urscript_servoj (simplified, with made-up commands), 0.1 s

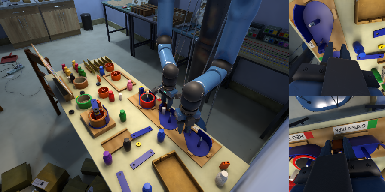R joints -52 3 92 0 -94 -128, 309 81 40, 0 0 -100, -1 100 0, 35. L joints 12 -4 108 0 -104 49, 405 282 91, 0 0 -100, 87 -50 0, 24. Torso joints 779. Base. Camera 829 532 694, -47 -59 -66, -78 62 0
right: servoj([-0.9131, 0.0489, 1.6013, -0.0014, -1.6486, -2.2380])
right: rq_move(160)
left: servoj([0.2022, -0.0626, 1.8866, -0.0010, -1.8207, 0.8469])
left: rq_move(191)
set_torso([0.779])
set_base([0.000, 0.000, 0.0000])

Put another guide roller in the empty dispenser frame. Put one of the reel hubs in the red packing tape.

right: servoj([-0.9129, 0.0485, 1.6060, -0.0010, -1.6524, -2.2378])
right: rq_move(141)
left: servoj([0.2021, -0.0630, 1.8875, -0.0010, -1.8209, 0.8470])
